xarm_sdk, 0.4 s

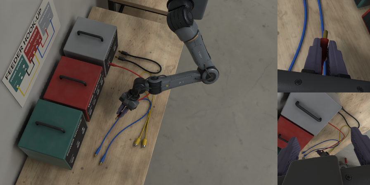R 454 60 552, 2 13 -99, -81 -57 -9, 94. L 305 572 103, 46 49 -74, 75 -67 2, 14. Base. Camera 203 1256 1913, 1 -41 -91, -100 -6 2
right.set_servo_cartesian([454.4, 59.5, 552.2, -174.8, 5.3, -54.3])
right.set_gripper_position(850)
left.set_servo_cartesian([305.5, 572.4, 103.1, 178.7, -42.1, 49.1])
left.set_gripper_position(129)
base.move(0.0, 0.0, 0.0)

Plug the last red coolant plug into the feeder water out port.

right.set_servo_cartesian([454.3, 59.6, 552.0, -174.8, 5.3, -54.3])
left.set_servo_cartesian([320.5, 505.2, 119.4, 178.9, -43.2, 24.9])
left.set_gripper_position(0)
base.move(0.1, -0.1, 0.0)
